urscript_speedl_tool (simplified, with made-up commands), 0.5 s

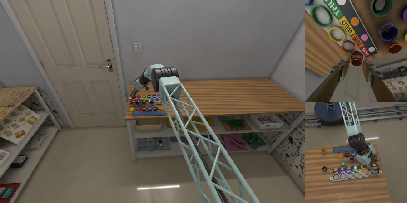R -195 809 1143, -46 82 34, -59 0 -81, 48. Camera 870, 0 62 78, 100 0 0

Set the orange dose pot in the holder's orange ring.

speedl(in_tool([-0.020, 0.001, -0.029, 0.00, 0.00, 0.00]), a=5)
rq_move(189)
